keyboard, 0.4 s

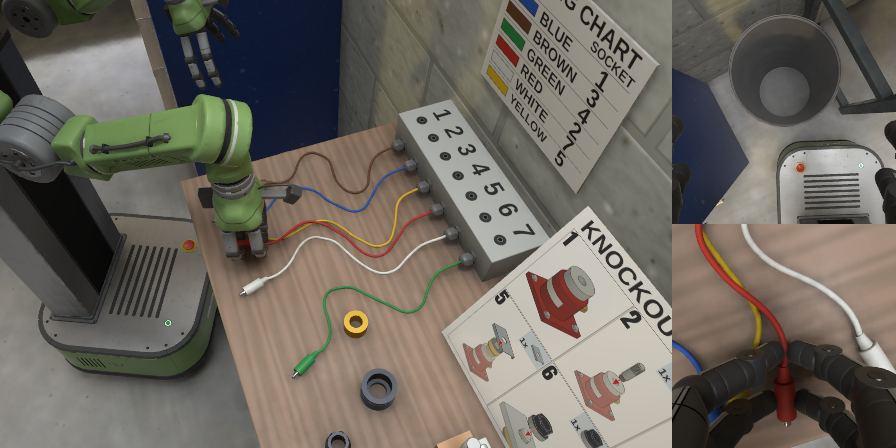R -119 748 468, 5 100 0, 3 0 -100, 1, tips 18 -7 148, 18 10 148, -18 13 146, -18 -12 146. L -228 769 930, 34 94 -4, -14 1 -99, 126, tips 18 74 147, 18 -74 147, -18 -74 147, -18 74 147. Camera 777, 2 83 56, 100 -2 0

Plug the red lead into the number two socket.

R> d10 r12 w4 l4 x1
